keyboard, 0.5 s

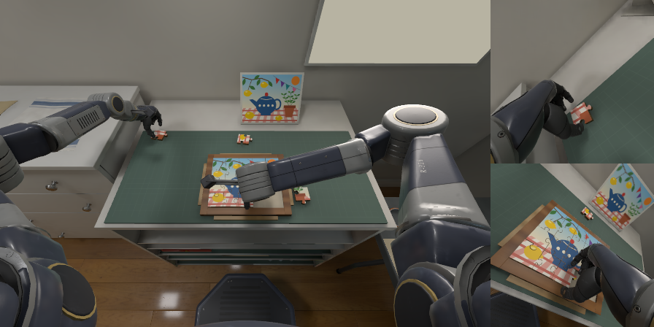R 7 551 272, -1 99 -16, 4 16 99, 32, tips 15 14 125, 15 79 126, 6 43 74, -10 40 66, -21 39 59. L -357 557 574, 1 100 2, -16 3 -99, 32, tips 15 -14 125, 15 -79 125, 6 -43 74, -10 -40 66, -22 -39 59. Base. Head 0 54. Camera 606, 0 81 59, 100 0 0

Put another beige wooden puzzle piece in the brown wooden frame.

R> a3 r4 w2 i10 l1
